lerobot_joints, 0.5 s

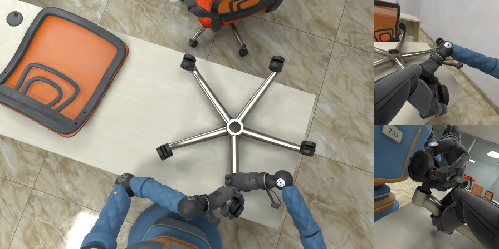R joints 64 43 -64 94 120 -71 -62, 450 -115 31, -29 30 -91, -14 93 35, 0, tips 16 41 121, 24 49 123, 6 45 122, -13 55 119. L joints 55 8 -60 125 36 -83 93, 389 -141 134, -31 -68 -67, -95 23 20, 46, tips 17 -12 124, 26 -71 124, 6 -77 124, -14 -67 120. Torso joints 232. Camera 458 68 1300, 14 5 -99, 32 -95 0
{"right_j1.pos": 63.7, "right_j2.pos": 43.5, "right_j3.pos": -63.5, "right_j4.pos": 94.3, "right_j5.pos": 120.1, "right_j6.pos": -71.0, "right_j7.pos": -62.0, "right_grip.pos": 0, "right_thumb_x.pos": 16.2, "right_thumb_y.pos": 40.9, "right_thumb_z.pos": 120.8, "right_index_x.pos": 23.7, "right_index_y.pos": 49.3, "right_index_z.pos": 123.2, "right_middle_x.pos": 5.6, "right_middle_y.pos": 45.5, "right_middle_z.pos": 122.2, "right_ring_x.pos": -13.3, "right_ring_y.pos": 54.7, "right_ring_z.pos": 118.9, "left_j1.pos": 55.3, "left_j2.pos": 8.3, "left_j3.pos": -59.8, "left_j4.pos": 125.0, "left_j5.pos": 35.6, "left_j6.pos": -83.0, "left_j7.pos": 93.1, "left_grip.pos": 48, "left_thumb_x.pos": 16.7, "left_thumb_y.pos": -11.6, "left_thumb_z.pos": 123.5, "left_index_x.pos": 25.7, "left_index_y.pos": -70.8, "left_index_z.pos": 124.5, "left_middle_x.pos": 5.6, "left_middle_y.pos": -77.4, "left_middle_z.pos": 124.0, "left_ring_x.pos": -14.4, "left_ring_y.pos": -67.2, "left_ring_z.pos": 120.5, "t1.pos": 231.8}

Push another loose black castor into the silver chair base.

{"right_j1.pos": 63.8, "right_j2.pos": 43.4, "right_j3.pos": -63.7, "right_j4.pos": 94.2, "right_j5.pos": 119.3, "right_j6.pos": -71.0, "right_j7.pos": -62.1, "right_grip.pos": 0, "right_thumb_x.pos": 20.8, "right_thumb_y.pos": 68.2, "right_thumb_z.pos": 107.3, "right_index_x.pos": 22.6, "right_index_y.pos": 32.4, "right_index_z.pos": 114.7, "right_middle_x.pos": 5.6, "right_middle_y.pos": 39.8, "right_middle_z.pos": 118.6, "right_ring_x.pos": -13.5, "right_ring_y.pos": 55.0, "right_ring_z.pos": 118.8, "left_j1.pos": 54.3, "left_j2.pos": 9.3, "left_j3.pos": -60.1, "left_j4.pos": 127.2, "left_j5.pos": 32.9, "left_j6.pos": -81.3, "left_j7.pos": 92.9, "left_grip.pos": 32, "left_thumb_x.pos": 21.5, "left_thumb_y.pos": -51.0, "left_thumb_z.pos": 113.6, "left_index_x.pos": 23.9, "left_index_y.pos": -50.6, "left_index_z.pos": 117.9, "left_middle_x.pos": 5.6, "left_middle_y.pos": -65.8, "left_middle_z.pos": 121.4, "left_ring_x.pos": -14.5, "left_ring_y.pos": -64.7, "left_ring_z.pos": 119.7, "t1.pos": 231.9}
